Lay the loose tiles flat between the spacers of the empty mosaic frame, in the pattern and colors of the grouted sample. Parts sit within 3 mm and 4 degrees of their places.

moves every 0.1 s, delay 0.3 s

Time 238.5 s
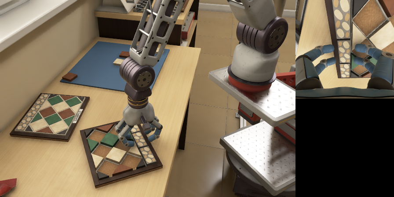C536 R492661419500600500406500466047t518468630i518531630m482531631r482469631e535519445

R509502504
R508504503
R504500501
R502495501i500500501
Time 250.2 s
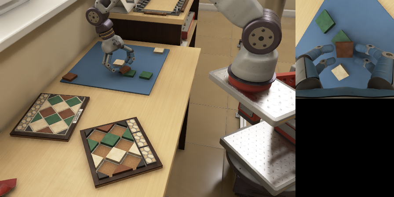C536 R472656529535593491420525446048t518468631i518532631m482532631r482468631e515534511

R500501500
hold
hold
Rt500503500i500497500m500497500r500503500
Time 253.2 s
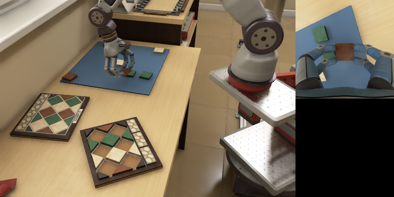C536 R474651507528596493448509415040t518472631i518528631m482528630r482472630e521523498

R503500461496481505500
R503500462496481505500
R503500462496481504500
R503499461497481504500
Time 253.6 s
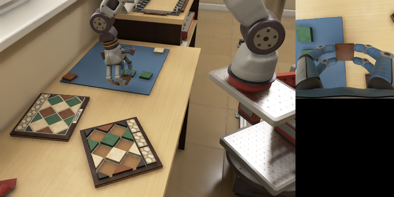C536 R475651490524597495474501403040t518472631i518528631m482528630r482472630e523520488

R503500462497481504500
R503500462497480504500
R503500462497480504500
R503499461497481504500
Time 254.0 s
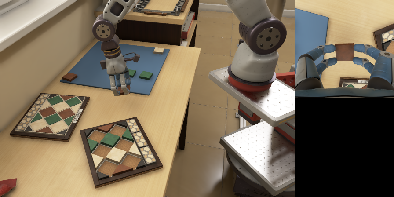C536 R476651473518598496503495400040t518472631i518528631m482528630r482472630e526517479

R502499462498481504500
R502500462498480504500i500494498r500505499
R503500462498480504500
R503500461499480504500
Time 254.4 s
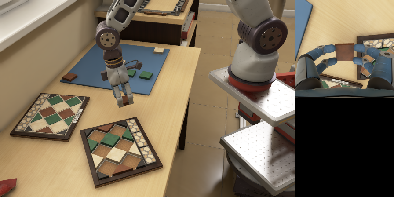C536 R477651456513599497533493406040t518472631i518528631m482528630r482472630e528516470

R503500461499481504500
R503500461499481504500
R503501462499480504500
R503503462499480503500
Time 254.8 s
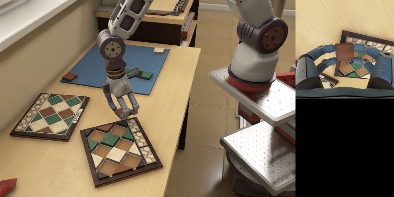C536 R478651440508600499560494420040t518472631i518528631m482528630r482472630e531516460

R502507466500482503500
R502510473500484503500
R501511482500487502500
R501510491500492501500
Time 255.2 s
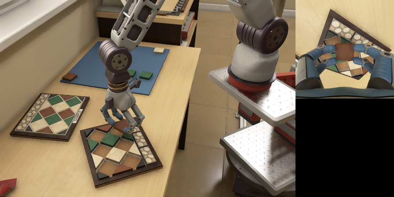C536 R479652423503600499581497441040t518472631i518528631m482528630r482472630e533518451

R500507497499496500500
R500502499
hold
hold
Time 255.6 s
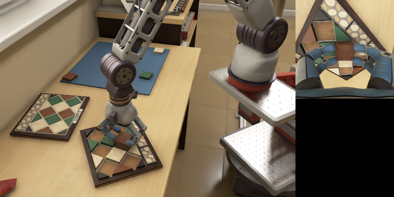C536 R480656414500600500591500458040t518472631i518528631m482528630r482472630e532521445

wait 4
R500503500
R501507499501500500500
R501508499
R500507500
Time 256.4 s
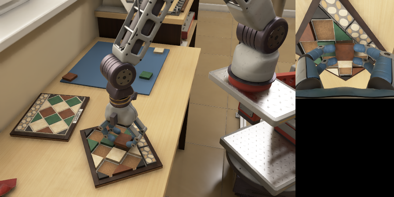C536 R480657414500600499591500459040t518472631i518528631m482528630r482472630e532521445

R500506500
R500505500
hold
hold
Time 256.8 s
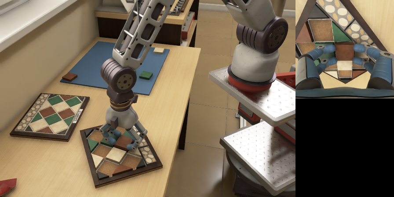C536 R480660414500600500591500459040t518472631i518528631m482528630r482472630e531523444

hold
R500500500t500503499i500497499m500497500r500502500
Rt500499500i500499500m500499500r500501500
Ri500501500m500501500r500499500
hold
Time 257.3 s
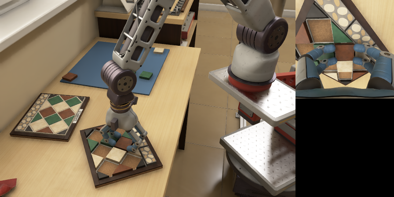C536 R480661414500600500591500459040t518472631i518528631m482528630r482472630e530524443

Rt500498500i500503500m500502500r500497500
Rt500497500i500504500m500503500r500496500
Ri500503500m500503500
hold
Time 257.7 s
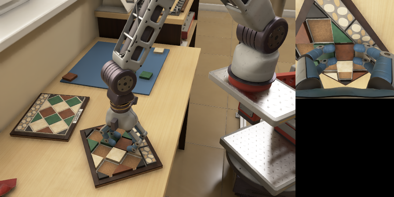C536 R480661414500600500591500459041t518471631i518528631m482528630r482472631e530524443

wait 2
R499500500
R497498501
R495499502
R494503503
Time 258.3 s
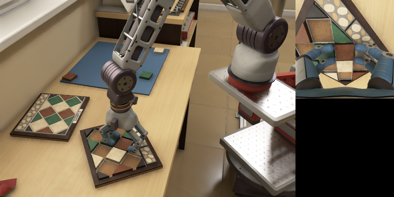C536 R480661414500600500591500459047t518468631i518532631m482532630r482469631e530524443

R496504502
R498500501
R499496501
R500490502
